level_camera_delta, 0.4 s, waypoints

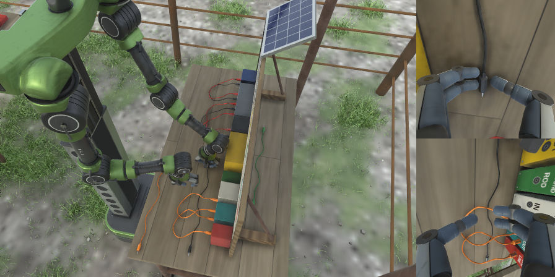R -85 1303 610, 36 93 5, 93 -36 -3, 24, tips 0 -21 130, 12 20 130, -12 20 130. L 6 1410 775, 6 100 -1, -98 6 18, 17, tips 0 16 126, 12 -18 130, -12 -18 130. Base. Camera 2248, 0 83 56, 100 0 0

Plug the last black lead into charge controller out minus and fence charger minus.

R500500500500500500501t500500500i500500500m500500500 L490503503500499502493t500499502i500504499m500504499 B500500500
